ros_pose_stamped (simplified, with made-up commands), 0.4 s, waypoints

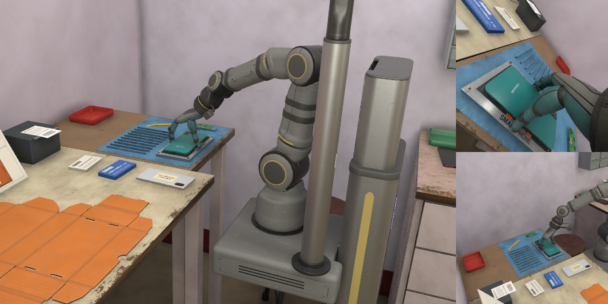R 392 -119 22, 1 -4 -100, 100 3 1, 75, tips 13 -5 104, 17 83 105, 4 83 105. Base. Camera -214 1134 581, 32 -86 -39, -93 -36 3
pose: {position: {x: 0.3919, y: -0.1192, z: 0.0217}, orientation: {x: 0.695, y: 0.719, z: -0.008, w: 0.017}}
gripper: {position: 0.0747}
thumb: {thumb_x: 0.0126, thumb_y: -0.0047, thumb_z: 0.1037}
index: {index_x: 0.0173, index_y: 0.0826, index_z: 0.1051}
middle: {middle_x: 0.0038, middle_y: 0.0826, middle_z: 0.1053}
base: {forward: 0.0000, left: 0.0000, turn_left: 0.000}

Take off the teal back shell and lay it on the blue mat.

pose: {position: {x: 0.3917, y: -0.1190, z: 0.0214}, orientation: {x: 0.694, y: 0.719, z: -0.009, w: 0.016}}
gripper: {position: 0.0582}
thumb: {thumb_x: 0.0128, thumb_y: 0.0018, thumb_z: 0.1060}
index: {index_x: 0.0172, index_y: 0.0765, index_z: 0.1061}
middle: {middle_x: 0.0033, middle_y: 0.0815, middle_z: 0.1053}
base: {forward: 0.0000, left: -0.0002, turn_left: 0.000}
